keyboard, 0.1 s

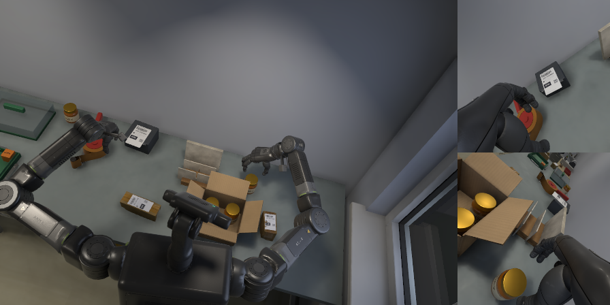R 315 1242 917, 0 100 0, -97 0 23, 66, tips 15 7 125, 24 88 126, 6 87 126, -10 40 66, -21 39 59. L -266 1145 904, 0 100 0, -17 0 -99, 55, tips 15 -12 124, 24 -82 125, 6 -82 125, -10 -41 66, -21 -39 59. Base. Camera 1387, 13 77 62, 99 -16 0

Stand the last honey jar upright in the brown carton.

R> f13 z9 L> x1
